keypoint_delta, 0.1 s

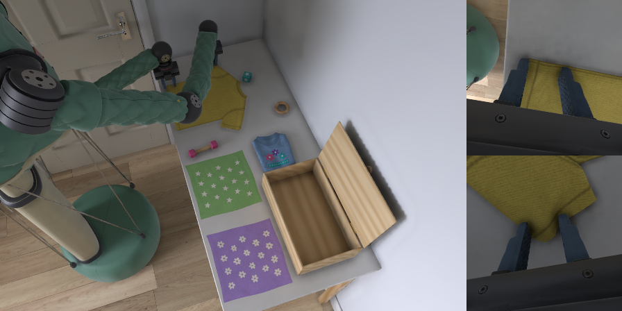R -116 1360 1324, 0 100 0, -95 0 -30, 34. L -309 1361 1191, 0 100 0, 96 0 30, 37. Base. Camera 2155, -1 86 51, 100 1 0

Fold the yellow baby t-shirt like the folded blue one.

R499502499495500499504500501 L501502500495500500505501503
